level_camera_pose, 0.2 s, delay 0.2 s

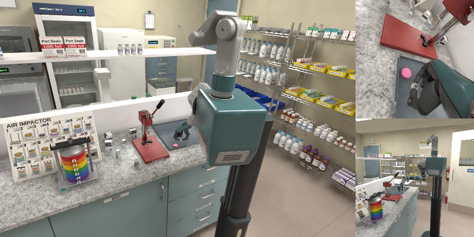R 57 753 1172, 0 100 -1, -100 0 -2, 5, tips 17 31 107, 18 60 108, 6 43 70, -10 40 63, -21 40 56. Base. Camera 789, 2 45 89, 100 -5 0
R514688543500600499400500498005t500500500i500500500m500500500r500500500l500500500 B500500500

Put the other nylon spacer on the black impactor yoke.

R499678523500600499400500499003t500501499i500498499m500500501
